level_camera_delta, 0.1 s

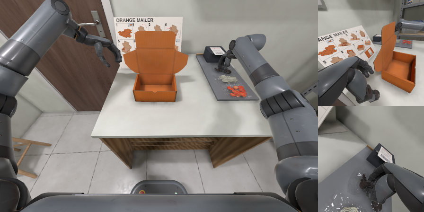R 416 394 650, 1 100 1, -1 0 100, 13, tips 17 37 121, 25 66 124, 6 67 124, -14 64 121. L -224 272 513, 35 89 -30, -63 -1 -77, 48, tips 16 -14 123, 26 -79 125, 6 -79 125, -15 -79 121. Base. Head 0 50. Camera 1226, 0 77 64, 100 0 0

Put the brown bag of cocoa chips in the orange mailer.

R479487492499500500487t500505498i499495499m500498499r500499500 L500500500500500500501t500500500i500499499m500500499r500500500 B500500500 E499500
